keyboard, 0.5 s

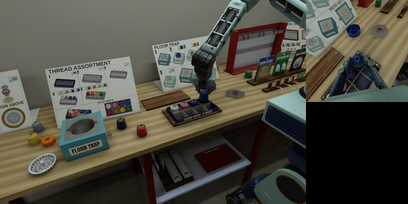R 226 436 794, 21 77 60, 94 0 -34, 39. Base. Camera 1339, -4 52 85, 100 8 0

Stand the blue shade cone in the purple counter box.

> a1 f22 s1 x9
